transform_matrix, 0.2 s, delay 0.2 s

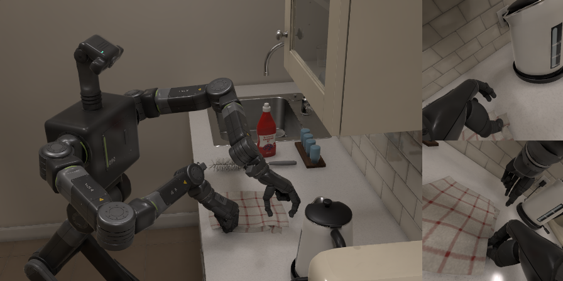R 469 -26 926, 0 5 -100, 98 22 1, 0, tips 15 39 124, 24 51 126, 6 44 124, -10 43 56, -22 42 51. L 624 28 984, 8 -15 -98, -94 -34 -3, 48, tips 15 -16 124, 24 -78 125, 6 -78 125, -10 -40 66, -22 -40 58. Base. Camera 965 -1214 1875, -37 82 -45, 92 39 -4
right matrix: -0.219 0.976 -0.004 0.469 0.974 0.219 0.054 -0.026 0.053 0.008 -0.999 0.926; gripper: 0.000; thumb: 0.015 0.039 0.124; index: 0.024 0.051 0.126; middle: 0.006 0.044 0.124; ring: -0.010 0.043 0.056; little: -0.022 0.042 0.051
left matrix: 0.335 -0.939 0.082 0.624 -0.927 -0.344 -0.153 0.028 0.172 -0.025 -0.985 0.984; gripper: 0.048; thumb: 0.015 -0.016 0.124; index: 0.024 -0.078 0.125; middle: 0.006 -0.078 0.125; ring: -0.010 -0.040 0.066; little: -0.022 -0.040 0.058
base: 0.000 0.000 0.000

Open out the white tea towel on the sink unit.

right matrix: -0.220 0.976 -0.003 0.469 0.974 0.219 0.053 -0.026 0.053 0.009 -0.999 0.925; thumb: 0.020 0.074 0.105; index: 0.018 0.031 0.117; middle: 0.004 0.030 0.114; ring: -0.011 0.042 0.056; little: -0.021 0.041 0.051
left matrix: 0.319 -0.945 0.075 0.621 -0.935 -0.327 -0.139 0.028 0.156 -0.026 -0.987 0.980; gripper: 0.046; thumb: 0.015 -0.018 0.124; index: 0.024 -0.076 0.125; middle: 0.006 -0.076 0.125; ring: -0.010 -0.040 0.065; little: -0.021 -0.039 0.059
